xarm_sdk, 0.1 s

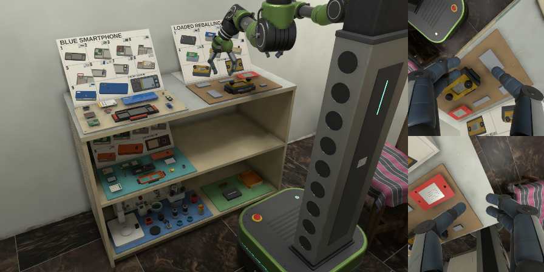R 553 -249 881, 1 0 -100, -44 -90 0, 32, tips 0 -25 145, 12 24 147, -12 24 147. L 440 149 900, -6 -3 -100, 76 65 -6, 50, tips 0 34 145, 12 -33 147, -12 -33 147. Base. Camera -633 920 1365, 73 -45 -52, -53 -85 0
right.set_servo_cartesian([552.7, -248.7, 881.0, -179.9, -0.3, -26.2])
right.set_gripper_position(213)
right.move_thumb(0.0, -24.8, 144.9)
right.move_index(11.5, 24.1, 146.6)
right.move_middle(-11.5, 23.7, 146.7)
left.set_servo_cartesian([440.4, 148.9, 900.2, -176.4, -0.9, 130.6])
left.set_gripper_position(337)
left.move_thumb(0.0, 34.2, 145.4)
left.move_index(11.5, -32.9, 146.6)
left.move_middle(-11.5, -32.9, 146.8)
base.move(0.0, 0.0, 0.0)

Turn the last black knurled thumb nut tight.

right.set_servo_cartesian([553.0, -249.0, 880.9, -179.9, -0.3, -26.2])
right.set_gripper_position(217)
right.move_thumb(0.0, -25.6, 144.8)
right.move_index(11.5, 24.6, 146.5)
left.set_servo_cartesian([434.2, 160.3, 901.4, -177.5, -0.2, 130.6])
left.set_gripper_position(336)
left.move_thumb(0.0, 34.4, 145.3)
left.move_index(11.5, -33.0, 146.5)
left.move_middle(-11.5, -33.0, 146.8)
